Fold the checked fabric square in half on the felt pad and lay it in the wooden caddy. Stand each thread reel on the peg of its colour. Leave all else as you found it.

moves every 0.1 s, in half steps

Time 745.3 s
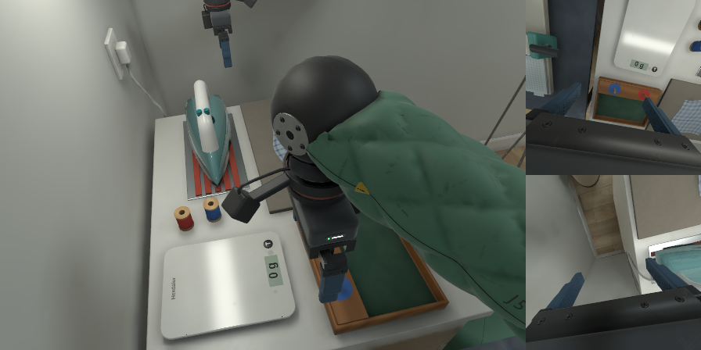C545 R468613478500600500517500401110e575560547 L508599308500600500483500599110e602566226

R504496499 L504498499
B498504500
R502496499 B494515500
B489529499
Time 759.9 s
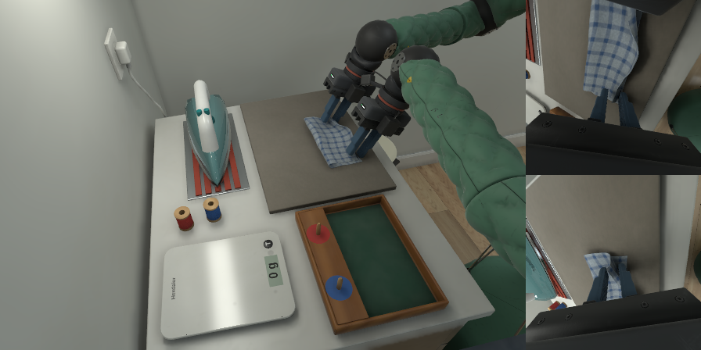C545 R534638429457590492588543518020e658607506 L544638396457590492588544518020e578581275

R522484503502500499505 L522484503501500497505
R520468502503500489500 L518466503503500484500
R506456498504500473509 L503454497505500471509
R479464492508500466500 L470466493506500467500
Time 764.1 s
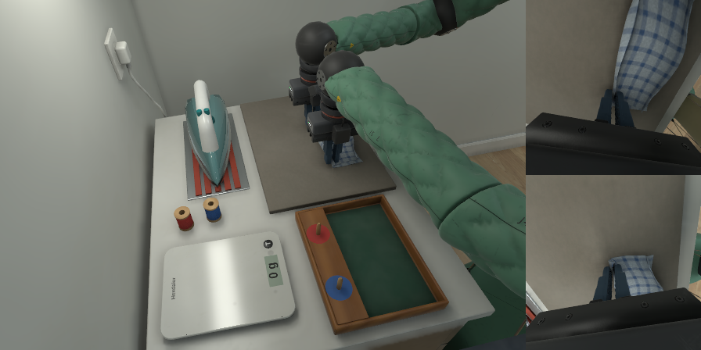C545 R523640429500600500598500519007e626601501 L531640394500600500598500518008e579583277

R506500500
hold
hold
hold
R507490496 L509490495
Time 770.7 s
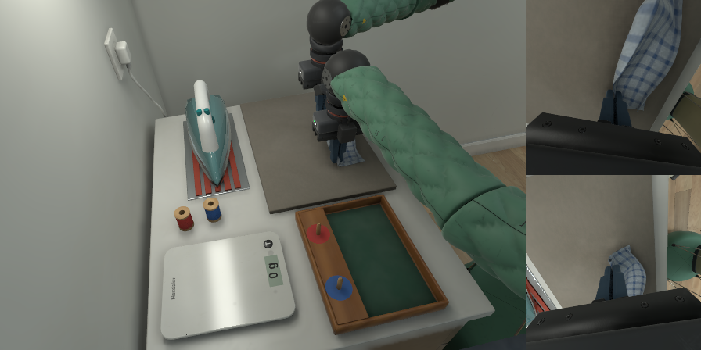C545 R529628427500600501598500519002e621586511 L534640395500600500598500518002e580584277

L506502498
hold
hold
R505492496 L509492495
R509488495 L514476491
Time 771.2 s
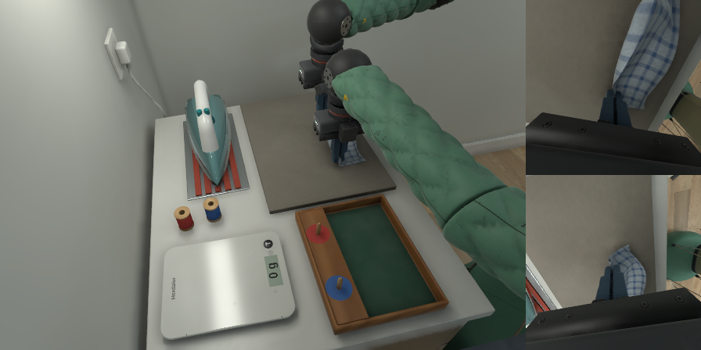C545 R529627426500600500598500519002e621586511 L535639394500600500598500518002e580584277

R515478493 L520448485
R522470489 L526426477
R525464475 L533414464
R529462459e477492493 L534416449
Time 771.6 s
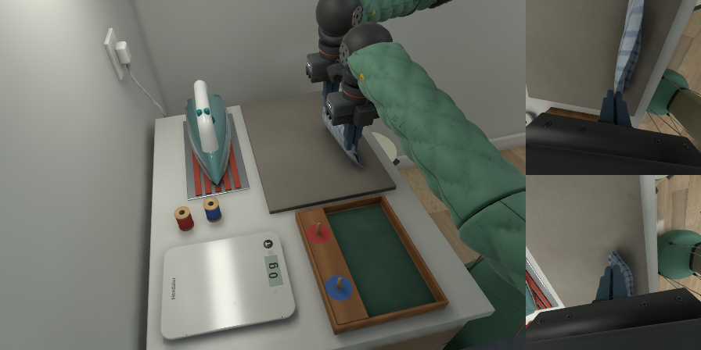C545 R533621422499600500598501519002e621586512 L540624388500600500598500518002e579581270

R529462434499502498500e458492482 L533432426
R528466413e442494470 L531456408
R528480398e437508455 L527480396
R524492393e439522442 L524494391
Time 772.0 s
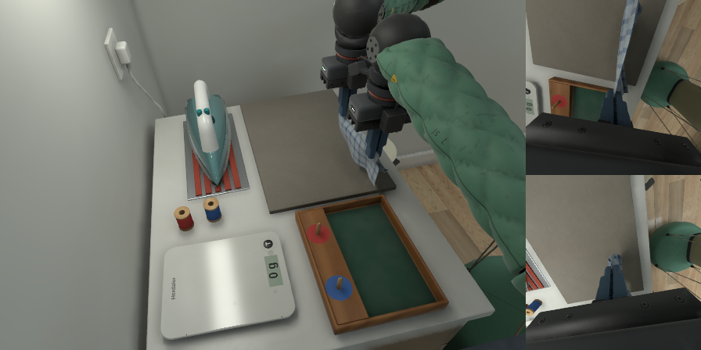C545 R539616404500600500598500518002e610585507 L546616369500600501598500518002e583579252

R524500391e436518439 L522500392
R522500394e438520434 L522500394
R523500396 L522500394
R524502393 L522502394
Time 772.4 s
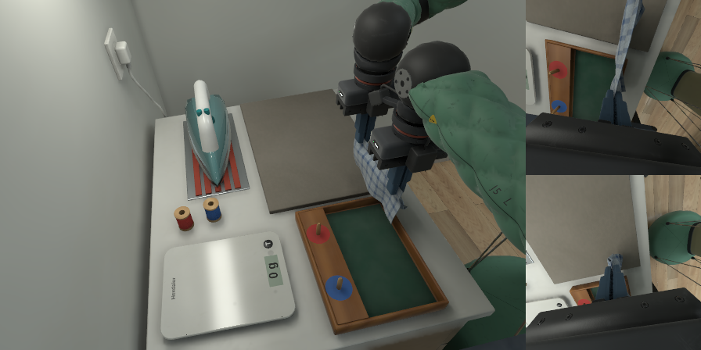C545 R543616384500600500598500518002e599590493 L550617349500600500598500518002e592577231

R524502391e445526415 L524502391500502500500
R522502392e439508421 L524502391
R520502401e449512422 L520500401
R520502412e464522421 L518500412
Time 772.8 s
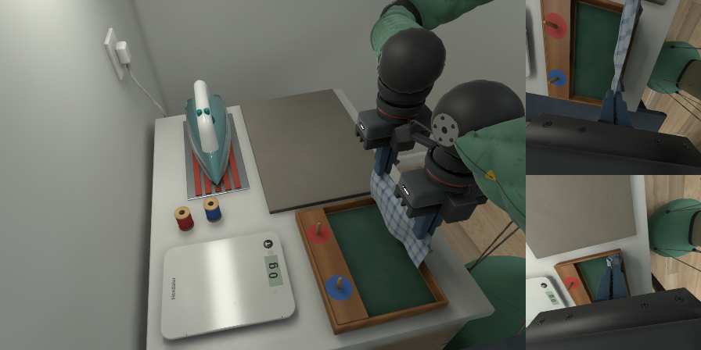C545 R548617359500600500598500518002e588594476 L554618324500600501599500517002e605574212

R514500439 L513498437
R509500463 L509498463
R504498486 L505498484
R501498497 L503498495498500501500
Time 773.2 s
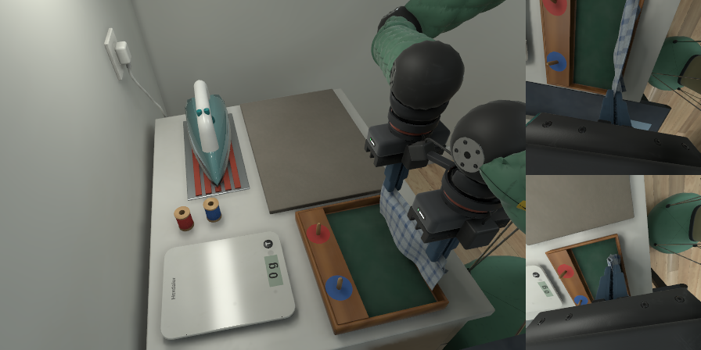C545 R549617351500600500598500518002e585597467 L556618317500600501599500517002e611572204

R501498502
hold
hold
hold
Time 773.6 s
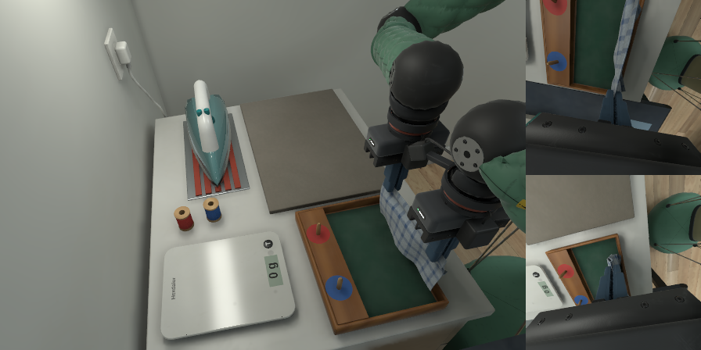C545 R549618351500600500598500518002e585597467 L556618317500600500599500517002e611572204

hold
hold
R496506501 L496506499
R489518499501502502500 L489518499
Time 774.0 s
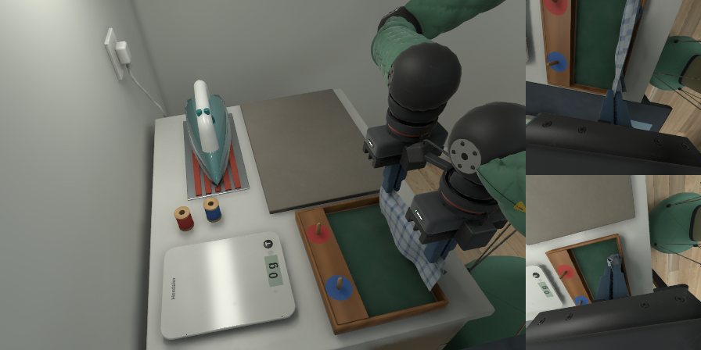C545 R548619351500600500598500518002e585597467 L555619316500600500598500517002e611572204

R479532499 L478532497
R470540497 L469540495
R467542496 L465540495e491506511
R465538495500500500500 L467536494
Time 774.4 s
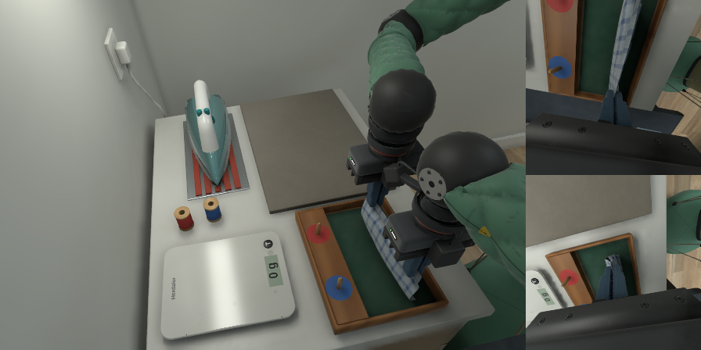C545 R542628350500600500599500517002e585599466 L548628315500600500599500517002e610574206

R463534495 L465532495
R465530495 L467532494
R467530494 L466530492
R470528493 L470528493
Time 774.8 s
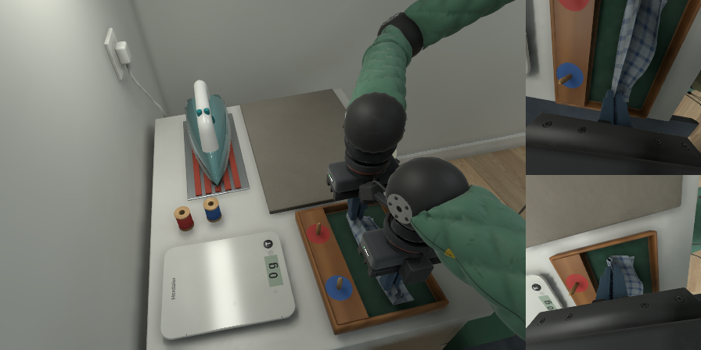C545 R534635349500600500599500517002e584599463 L540635314500600500599500517002e609575208

R475522495 L475522495
R482516497 L482516497
R491508499 L491508499
hold
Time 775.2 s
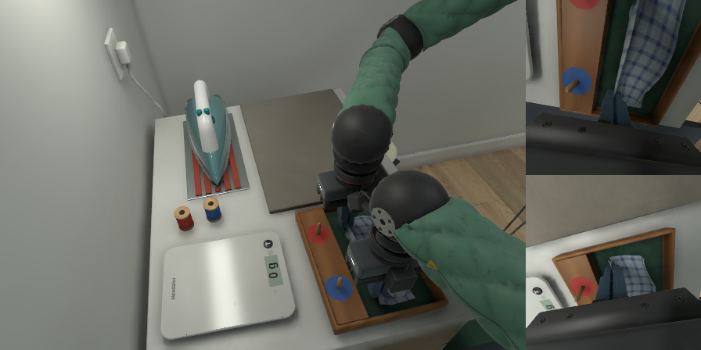C545 R530638348500600500599500517002e584600461 L537639313500600500599500517002e608576210

hold
hold
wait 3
L501498502
hold
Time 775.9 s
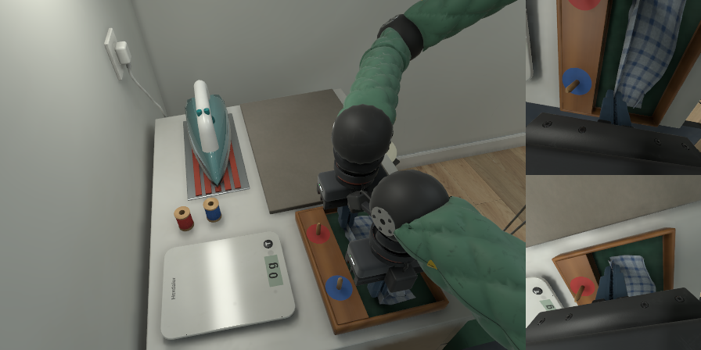C545 R530638348500600500599500517002e584600461 L537639314500600500599500517002e608576210

hold
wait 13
R501498502500500500520 L503496501500502500520
hold
L503498501500500500500
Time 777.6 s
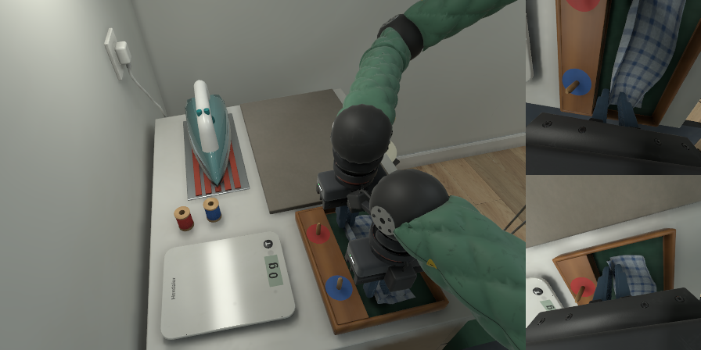C545 R530638349500600500599500517019e584600462 L537639314500600500599500516022e608576210

R502496499 L502498499
hold
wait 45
R503494501 L503494501
R503486501 L503484501
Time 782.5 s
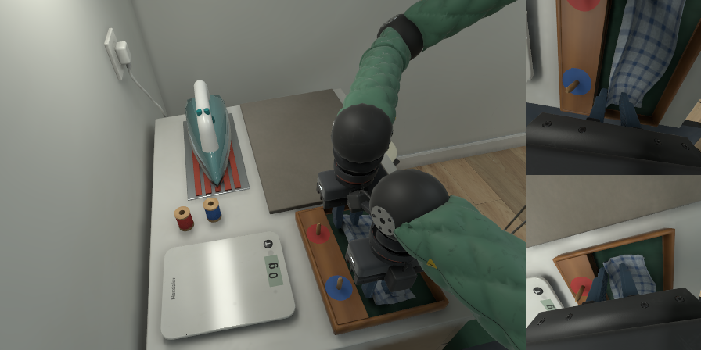C545 R530638349500600500599500517022e584600462 L537638314500600500599500517022e608576210

R502472499 L503470501
R502454499 L502454499
R502448499 L502450499
R503456501 L500458500
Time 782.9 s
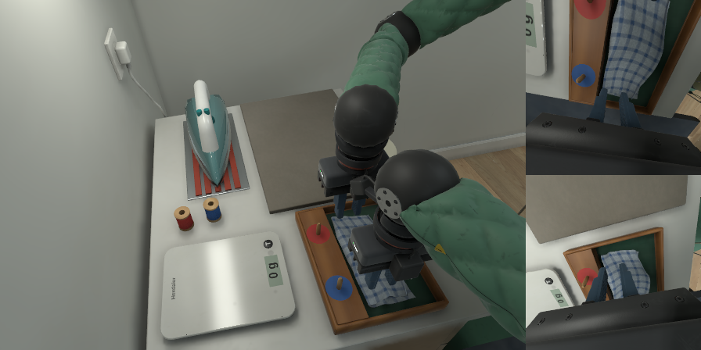C545 R530629348500600500599500517022e582598461 L537630314500600500599500517022e607573209

R502474499 L503474501
R502488499 L503488501
hold
hold
hold
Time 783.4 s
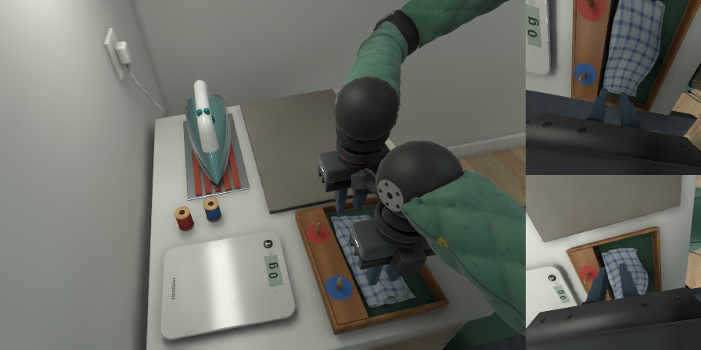C545 R530627348500600500599500517022e581597461 L537628314500600500599500517022e606572209

hold
hold
R501498504
hold
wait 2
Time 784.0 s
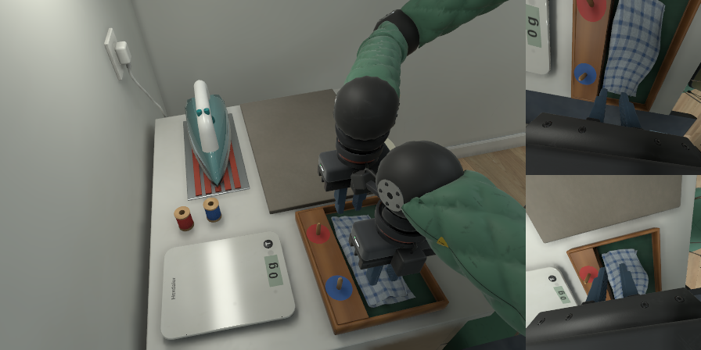C545 R530627349500600500599500517022e581597461 L537628314500600500599500517022e606572209

R502488499 L503486501
R502478499 L503476501
R503470501 L500472500
R507468508500500500512 L495472504500500500503
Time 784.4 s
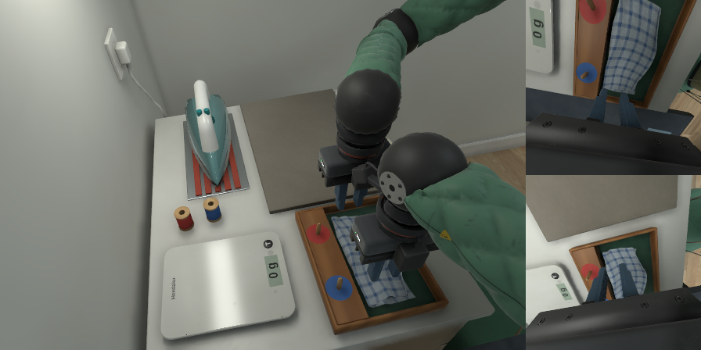C545 R530624349500600500599500517022e580596461 L537624314500600500599500517022e606571208

R514464531 L476470518503500501500
R520460556500500500530 L452470534504500501506
R530462581 L431480548504500501500
R537470593500500500518 L419490556504500501503e444496567
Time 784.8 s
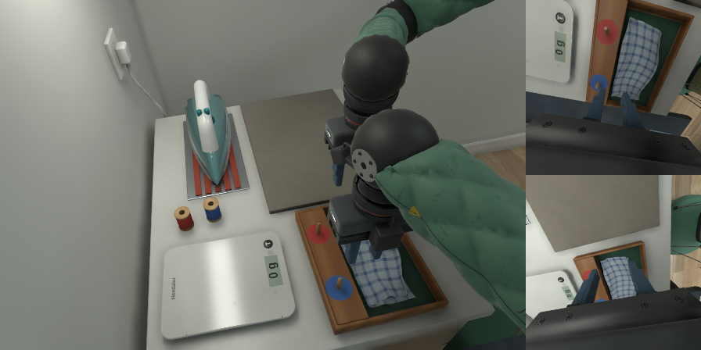C545 R534616359500600500599500517052e583592472 L527619320500600503599500517028e599570215

R537474600 L414496559507500502500e444496573
R539476599500500500515 L414496558507500502504
R536476591 L413498556507500502500
R532478578502500499504 L415496555508500504504
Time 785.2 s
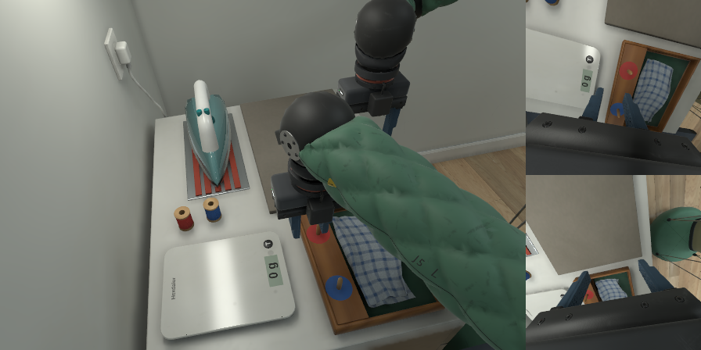C545 R542611380499600500599501517086e593586492 L508619333500600507599499517035e588569230

R522482556 L415496555508500504500
R517490532 L414498553508500504503
R508494512499500498500 L414500553507500502500
L413502556507500502504
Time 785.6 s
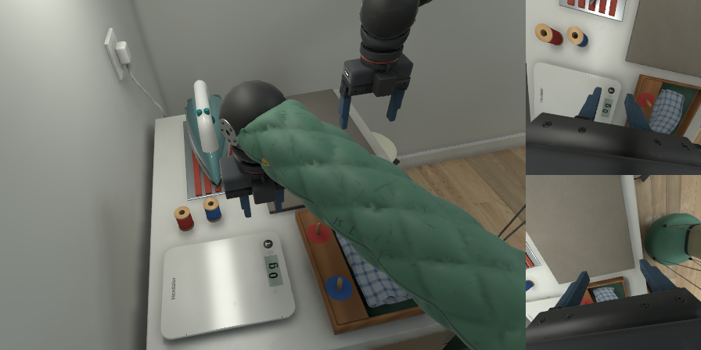C545 R545609389500600500599500517090e598582500 L489619345499599513599499516042e579567247

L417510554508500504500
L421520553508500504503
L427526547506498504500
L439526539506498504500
